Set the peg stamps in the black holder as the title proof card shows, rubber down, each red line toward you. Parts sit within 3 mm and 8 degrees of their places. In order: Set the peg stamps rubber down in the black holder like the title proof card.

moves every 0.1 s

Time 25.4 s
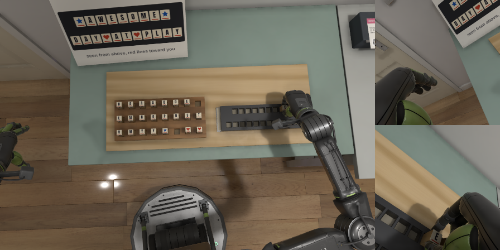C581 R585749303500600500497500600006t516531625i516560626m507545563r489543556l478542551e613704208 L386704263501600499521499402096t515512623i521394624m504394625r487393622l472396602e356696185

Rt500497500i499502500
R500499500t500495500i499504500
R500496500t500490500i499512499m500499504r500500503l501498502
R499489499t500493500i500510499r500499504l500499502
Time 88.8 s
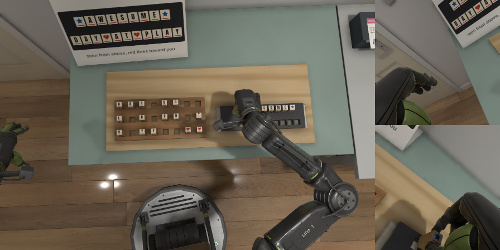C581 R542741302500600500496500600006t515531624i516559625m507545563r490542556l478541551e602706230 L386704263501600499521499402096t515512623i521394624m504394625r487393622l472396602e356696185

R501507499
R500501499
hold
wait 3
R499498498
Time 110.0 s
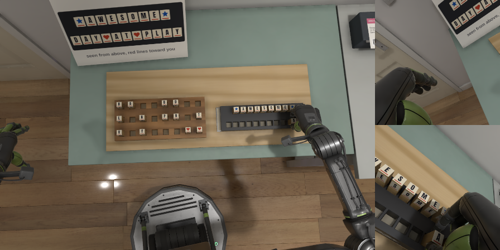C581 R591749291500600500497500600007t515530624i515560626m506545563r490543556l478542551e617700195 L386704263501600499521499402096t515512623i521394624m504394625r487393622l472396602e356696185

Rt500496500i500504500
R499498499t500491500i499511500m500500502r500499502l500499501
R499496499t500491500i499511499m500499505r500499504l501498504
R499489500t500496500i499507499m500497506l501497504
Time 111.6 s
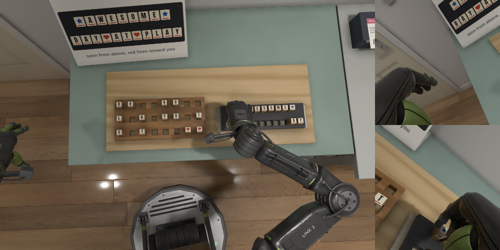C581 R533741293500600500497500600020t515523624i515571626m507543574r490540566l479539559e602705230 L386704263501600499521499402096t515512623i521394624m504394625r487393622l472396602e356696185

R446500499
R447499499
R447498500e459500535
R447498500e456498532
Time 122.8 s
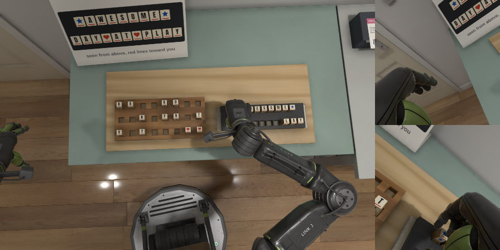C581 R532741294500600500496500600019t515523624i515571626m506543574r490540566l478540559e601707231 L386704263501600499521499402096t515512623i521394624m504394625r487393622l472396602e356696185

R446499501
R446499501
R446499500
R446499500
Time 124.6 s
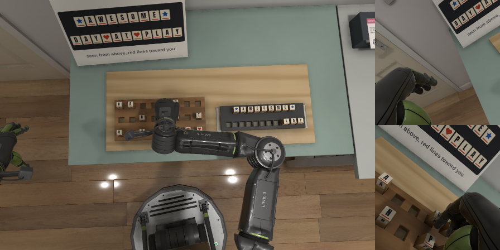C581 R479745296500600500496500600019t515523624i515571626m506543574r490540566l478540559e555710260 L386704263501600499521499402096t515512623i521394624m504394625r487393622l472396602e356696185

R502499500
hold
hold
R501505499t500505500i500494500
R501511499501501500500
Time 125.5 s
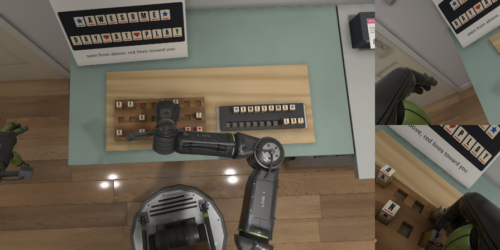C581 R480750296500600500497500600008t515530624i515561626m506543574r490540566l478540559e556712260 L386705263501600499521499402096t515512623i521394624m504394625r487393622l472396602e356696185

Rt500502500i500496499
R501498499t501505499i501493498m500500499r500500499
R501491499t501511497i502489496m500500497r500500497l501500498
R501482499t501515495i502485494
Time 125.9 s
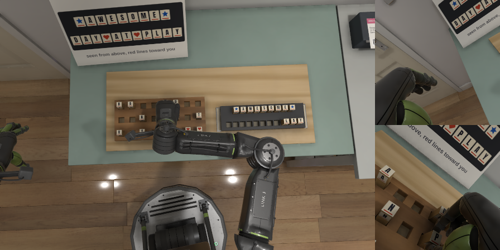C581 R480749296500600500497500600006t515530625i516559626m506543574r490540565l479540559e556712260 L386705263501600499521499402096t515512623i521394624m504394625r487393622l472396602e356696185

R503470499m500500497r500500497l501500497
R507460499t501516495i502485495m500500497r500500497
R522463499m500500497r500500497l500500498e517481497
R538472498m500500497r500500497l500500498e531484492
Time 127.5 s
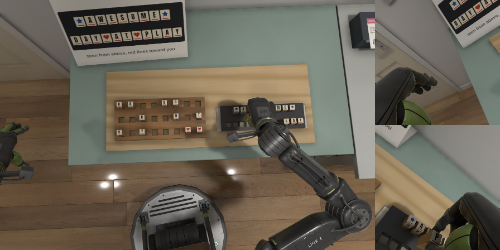C581 R553731292500600500497500600006t515531624i516558626m506545563r490542556l478542551e609703219 L386704263501600499521499402096t515512623i521394624m504394625r487393622l472396602e356696185

R552503496
R550507496
R543515497
R532521498
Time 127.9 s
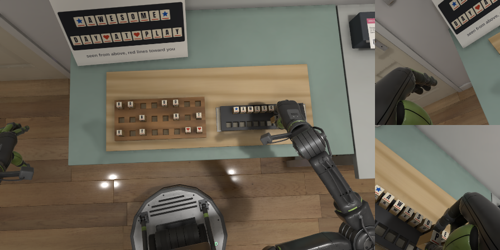C581 R575735291500600500497500600006t515531624i516558626m506545563r490543556l478542551e615701203 L386704263501600499521499402096t515512623i521394624m504394625r487393622l472396602e356696185

R518520499
R506515499
R501507499
hold
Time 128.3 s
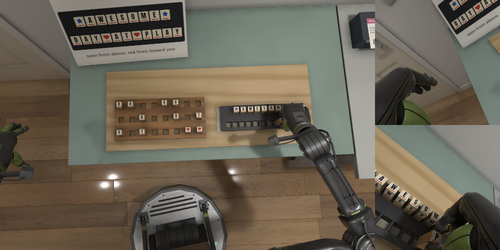C581 R580742291500600500497500600006t515531624i516558626m506545563r490543556l478542551e616700199 L386704263501600499521499402096t515512623i521394624m504394625r487393622l472396602e356696185

R499499500
hold
hold
Rt503516495
R498499499
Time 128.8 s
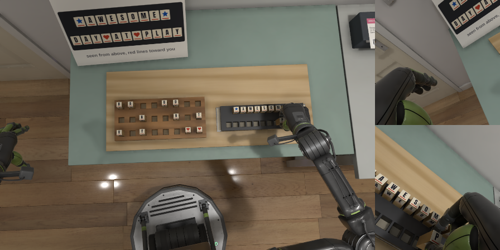C581 R580742291500600500497500600006t515531624i516558626m506545563r490543556l478542551e616700199 L386704263501600499521499402096t515512623i521394624m504394625r487393622l472396602e356696185

hold
R498498500
R499498500
hold
R500499499
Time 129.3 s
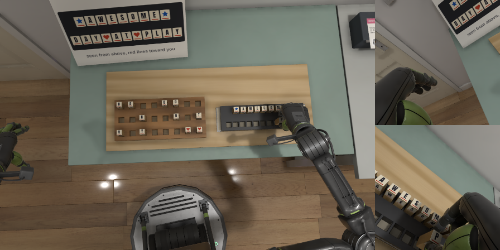C581 R579742291500600500497500600006t516531624i516558626m506545563r490543556l478542551e616700200 L386704263501600499521499402096t515512623i521394624m504394625r487393622l472396602e356696185

R500500499
R500503500
R500504501
R500504501
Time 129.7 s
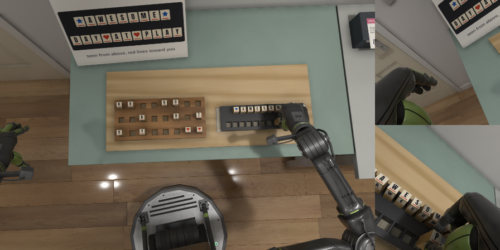C581 R579743291500600500497500600006t516531624i516558626m506545563r490543556l478542551e616700200 L386704263501600499521499402096t515512623i521394624m504394625r487393622l472396602e356696185

R500505500
R500505500
R500504499
R500504499t501515496
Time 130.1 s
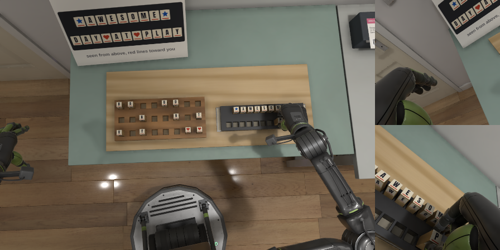C581 R579746291500600500497500600006t516531624i516558626m506545563r490543556l478542551e616700200 L386704263501600499521499402096t515512623i521394624m504394625r487393622l472396602e356696185

R500505499
R500505500
R499504500
R499504499
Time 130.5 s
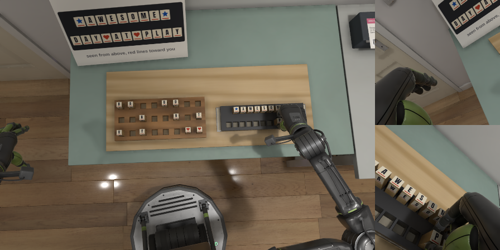C581 R579748291500600500497500600006t515531625i516558626m506545563r490543556l478542551e616700200 L386704263501600499521499402096t515512623i521394624m504394625r487393622l472396602e356696185

R499503499
hold
hold
R500500500t501509497i502491497
R500501500t500502500i500498500
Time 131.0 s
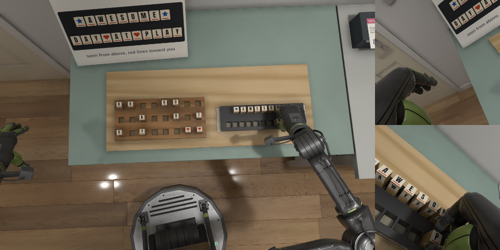C581 R580749291500600500497500600006t515531624i516558626m506545563r490543556l478542551e616700200 L386704263501600499521499402096t515512623i521394624m504394625r487393622l472396602e356696185

Rt500498500i500502500
Rt500497500i499504500
R500498500t500493499i499510499m500500502r500499501l500499501
R500495500t500490499i499513499r500499502
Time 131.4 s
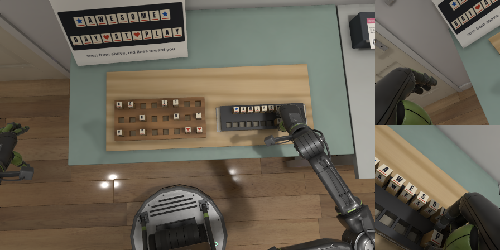C581 R580749292500600500497500600012t515527624i515563626m506545563r490543556l478542551e616700200 L386704263501600499521499402096t515512623i521394624m504394625r487393622l472396602e356696185

R499490499t500495500i500509500m500499507r500498506l501498505
R496486499t500499500i500503500m500499504r500499504l501499504
R486482498m500499508r500499507
R473482497r500499505l501498503
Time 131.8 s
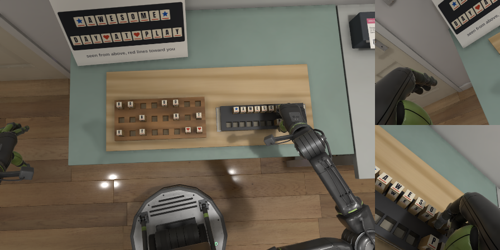C581 R577744291500600500497500600021t515522624i515571626m506543569r490541561l479540555e615701201 L386704263501600499521499402096t515512623i521394624m504394625r487393622l472396602e356696185

R461487496m500500502l501499503
R453494494m500500502r500500502
R451498494r500500501l500500501
R451499494l500500501e488506532
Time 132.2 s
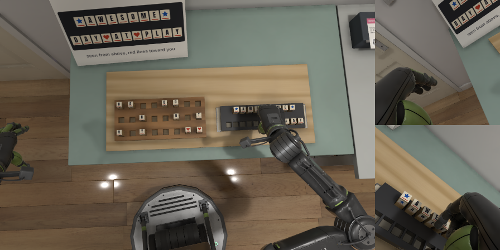C581 R558741289500600500497500600020t515522624i515571626m507543573r490540566l479539558e612704211 L386704263501600499521499402096t515512623i521394624m504394625r487393622l472396602e356696185

R452499495e485505534
R452499494e480505537
R451499494l500501501
R451498494
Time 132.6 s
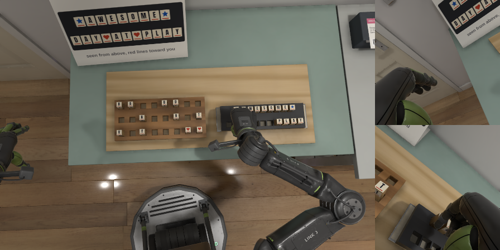C581 R536741287500600500497500600020t515522624i515571626m507543574r490540566l479539559e604706227 L386704263501600499521499402096t515512623i521394624m504394625r487393622l472396602e356696185

R452499494
R453500494
R459502495
R467505495e475503522
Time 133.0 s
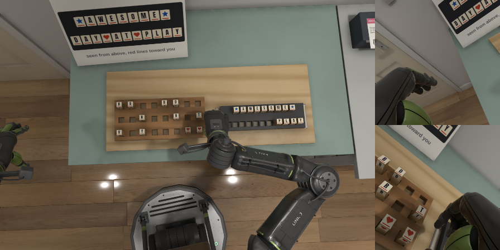C581 R516741285500600500497500600020t515522624i515571626m507543574r490540566l479539560e589709243 L386704263501600499521499402096t515512623i521394624m504394625r487393622l472396602e356696185

R479508496
R490508498
R497506498
hold
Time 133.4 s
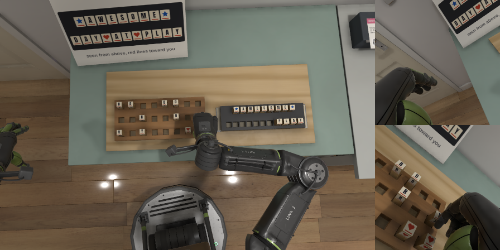C581 R509745284500600500497500600020t515522624i515571626m507543574r490540566l479539560e585710247 L386704263501600499521499402096t515512623i521394624m504394625r487393622l472396602e356696185

hold
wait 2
R501499500
R502499500
hold
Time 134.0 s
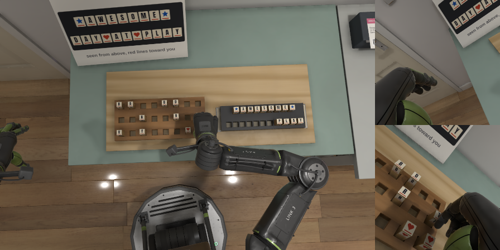C581 R510745284500600500497500600020t515522624i515571626m507543574r490540566l479539560e585710247 L386704263501600499521499402096t515512623i521394624m504394625r487393622l472396602e356696185

hold
R501499499
hold
R501500499t500504500i500494500
R501505499501500500500
R500511499i500494500
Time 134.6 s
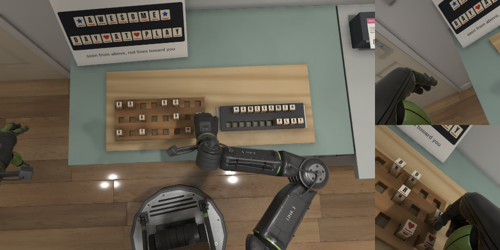C581 R510747284500600500497500600014t515526624i515567626m507543574r490540566l479539560e585711246 L386704263501600499521499402096t515512623i521394624m504394625r487393622l472396602e356696185

R500512499501499500500t500503500i501494500
R500510499t500503500i501494500
R501505499t500503500i501494500
Rt499504500i500494500
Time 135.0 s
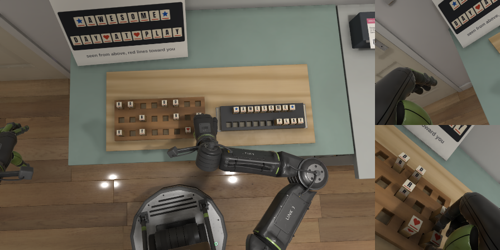C581 R510750284500600501496499600008t515528624i516560626m507543574r490540566l479539560e586713246 L386704263501600499521499402096t515512623i521394624m504394625r487393622l472396602e356696185

Ri500494500
R500498499t500502500i500496499
R500492499t501507498i501492497m500500498r500500498l500500499
R501483499t502513496i502487494m500500497r500500497l500500497
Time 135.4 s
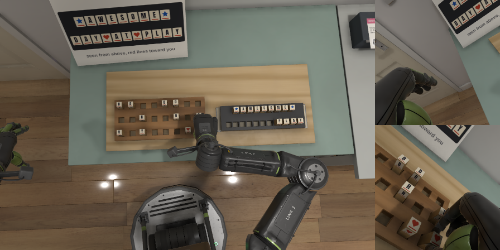C581 R510748284500600501496499600007t515529624i516558626m507543573r490540565l479539559e585712246 L386704263501600499521499402096t515512623i521394624m504394625r487393622l472396602e356696185

R503470500t502515496i503487495m500500497l501500497
R506461500t502515496i503486495m500500497r500500497
R520463501i502486495m500500497r500500497l501501498e512481492
R536472503m500500497l500500498e527486479
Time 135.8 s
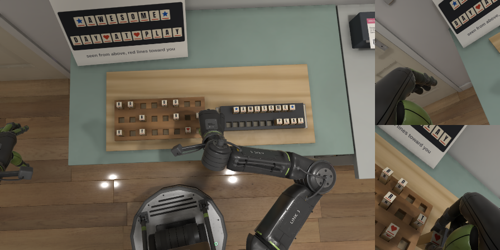C581 R516733285500600501496499600006t515530624i516558625m507543569r490540561l479540556e588706245 L386705263501600499521499402096t515512623i521394624m504394625r487393622l472396602e356696185

R548484504m500500497r500500497l500500498e535493468
R552494505m500500497l500500498e536496462
R553499505499500500500m500500497r500501497l500501498
R553500505
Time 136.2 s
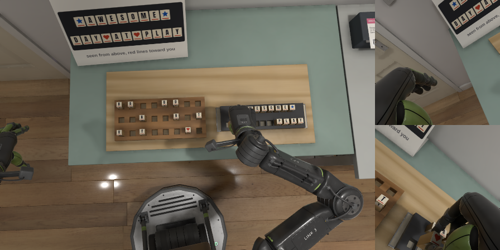C581 R539731287500600500496500600006t515530624i516558625m507544566r491541558l479540553e603703229 L386704263501600499521499402096t515512623i521394624m504394625r487393622l472396602e356696185

R552500505m500500497l500501498
R552500505m500501498r499501498
R551503504
R550507504
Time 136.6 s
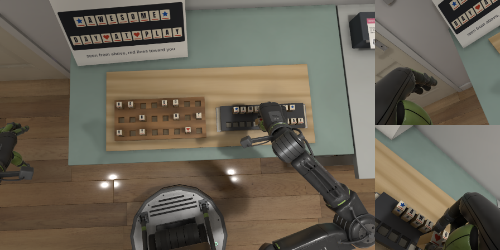C581 R562732289500600500496500600006t515530624i516558625m507544564r490542556l478541552e612702212 L386704263501600499521499402096t515512623i521394624m504394625r487393622l472396602e356696185

R541515503
R531521503m500501499r500502499l500501499
R517520502
R506514500
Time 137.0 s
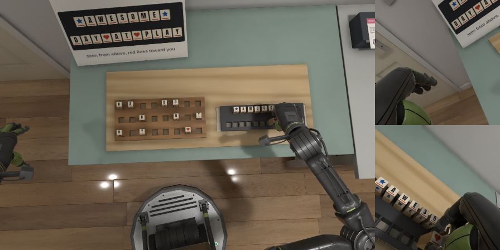C581 R573741291500600501496499600007t515530624i516558625m507545563r490543556l478542551e615701203 L386704263501600499521499402096t515512623i521394624m504394625r487393622l472396602e356696185

R501507499
hold
hold
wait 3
R499499500
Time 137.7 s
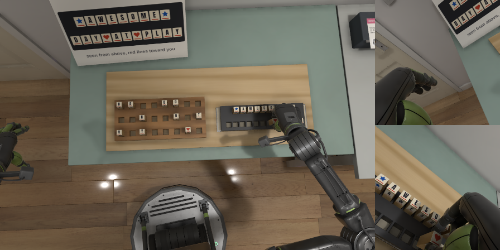C581 R573742291500600501496499600007t515530624i516558625m507545563r490543555l478542551e615701202 L386704263501600499521499402096t515512623i521394624m504394625r487393622l472396602e356696185

R498499500
R499499499
hold
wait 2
R500501500
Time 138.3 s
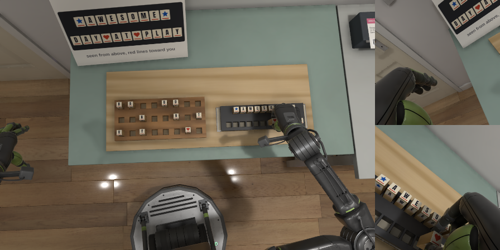C581 R573742291500600501496499600007t515530624i516558625m507545563r490543555l478542551e615701202 L386704263501600499521499402096t515512623i521394624m504394625r487393622l472396602e356696185

R500503500
R500505500
R500505499
R500504499
